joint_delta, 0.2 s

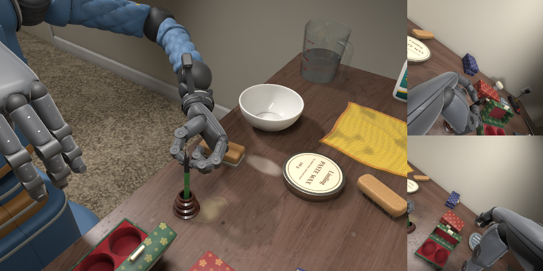R joints 123 17 -78 91 73 -97 71, 597 -28 287, 0 0 -100, 100 0 0, 96, tips 17 -13 122, 29 106 124, 6 107 125, -18 107 121. L joints 58 58 -52 104 91 -23 69, 631 178 106, 9 -97 -22, -96 -14 23, 0, tips 17 -34 108, 25 -55 109, 6 -44 69, -13 -42 61. Torso joints 197. Camera 921 -139 539, -48 60 -64, 79 61 -2

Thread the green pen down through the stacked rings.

L497501502498507501491500t500499499i500503499m500500500r500500500
